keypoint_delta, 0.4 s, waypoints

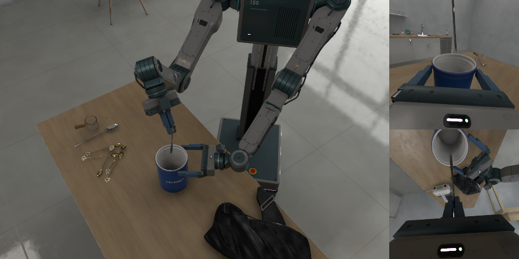R -84 882 737, 32 78 -54, 86 -1 50, 4. L -52 1073 750, -99 9 9, 9 0 100, 108. Camera 1222, -1 77 64, 100 1 0

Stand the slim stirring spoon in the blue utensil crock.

R500540500495501497503501501 L498500500501501495501500504
